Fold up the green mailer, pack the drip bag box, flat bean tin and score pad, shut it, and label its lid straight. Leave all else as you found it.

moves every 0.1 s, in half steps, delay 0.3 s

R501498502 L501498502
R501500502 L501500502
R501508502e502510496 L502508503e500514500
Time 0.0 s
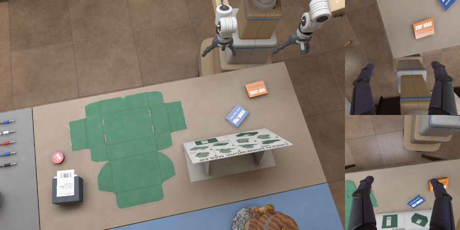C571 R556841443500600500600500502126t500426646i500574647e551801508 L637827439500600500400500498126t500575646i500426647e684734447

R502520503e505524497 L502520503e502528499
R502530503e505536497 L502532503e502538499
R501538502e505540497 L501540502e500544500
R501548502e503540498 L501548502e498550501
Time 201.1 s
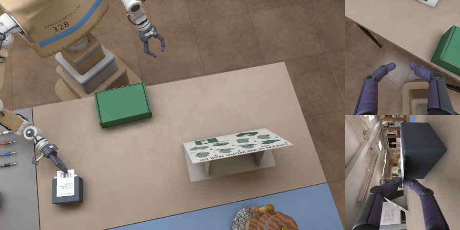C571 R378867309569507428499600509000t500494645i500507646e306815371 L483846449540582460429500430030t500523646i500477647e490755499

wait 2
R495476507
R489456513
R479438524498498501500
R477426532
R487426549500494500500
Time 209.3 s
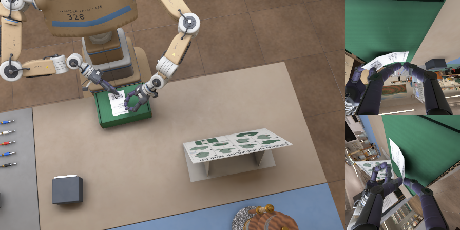C571 R432858401575548454485579560000t500495645i500506646e324816411 L444858382432569474532496405002t500510646i500491646e517791450

L499512505
hold
Lt500501501
Li500499501
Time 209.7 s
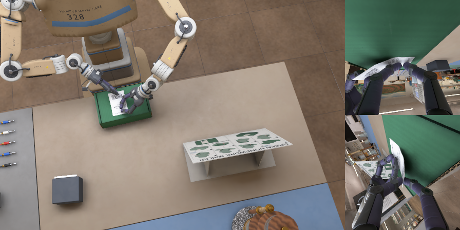C571 R432858401575548454485579560000t500495645i500506646e324816411 L440863382431567473533495406002t500510645i500491646e513796449

hold
hold
R497496502
hold
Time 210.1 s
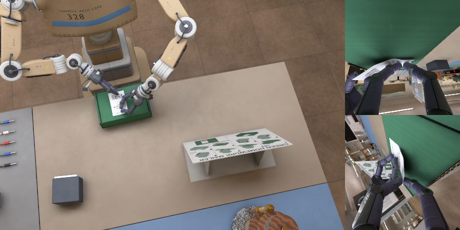C571 R432858401575548454485579560000t500495645i500506646e324816411 L440863382431567472533495406002t500509646i500491646e513797449

hold
Rt500512494i500482491 Li500498501
Rt500504498i500494497 Lt500502501
Rt500499500i500501500
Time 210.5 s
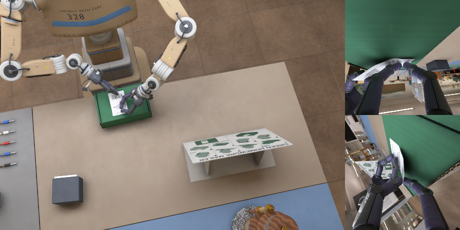C571 R432858401575548455485579560000t500495645i500506646e324816411 L440863382431567472533495406002t500509646i500491646e513797449

Rt500497500i500503500
Rt500495500i500505500
Rt500489500i500511500
Ri500511499 Lt500502502i500498502
